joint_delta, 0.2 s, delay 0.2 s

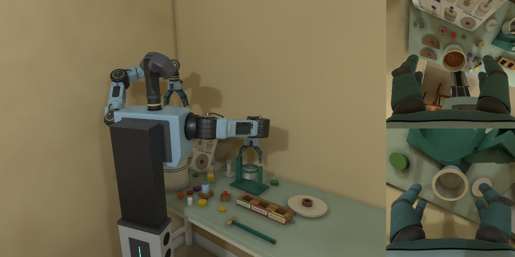R joints 78 46 -89 69 -91 85 101, 539 -310 120, -12 4 -99, -21 98 7, 104, tips 19 -60 131, 19 60 131, -19 60 131, -19 -60 131. L joints 134 27 -108 85 -52 98 -36, 456 108 451, 0 0 -100, 0 -100 0, 112, tips 19 66 131, 19 -66 131, -19 -66 131, -19 66 131. Torso joints 803. Base. Camera -972 -663 778, 87 41 -29, 41 -91 -5

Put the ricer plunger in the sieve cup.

R495500499499499496495499t500501499i500501500m500501500r500499500 B500500500
